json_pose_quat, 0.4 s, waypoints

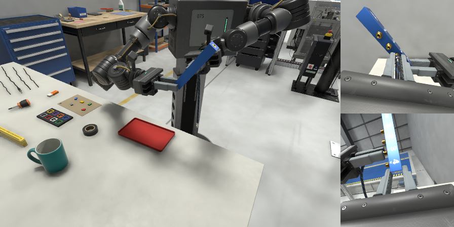R 584 -295 299, 64 76 9, 77 -64 -4, 24. L 582 -248 343, 76 -64 -4, -63 -73 -26, 12. Camera 1089 -442 560, -79 21 -57, 23 97 3
{"right": {"position": [0.584, -0.295, 0.299], "rotation": [0.324, -0.616, -0.272, -0.665], "gripper": 0.024}, "left": {"position": [0.582, -0.248, 0.343], "rotation": [0.151, 0.639, -0.333, 0.677], "gripper": 0.012}}

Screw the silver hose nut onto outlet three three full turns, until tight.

{"right": {"position": [0.584, -0.295, 0.300], "rotation": [0.324, -0.615, -0.272, -0.666], "gripper": 0.000}, "left": {"position": [0.581, -0.248, 0.343], "rotation": [-0.161, 0.427, -0.580, 0.675], "gripper": 0.000}}
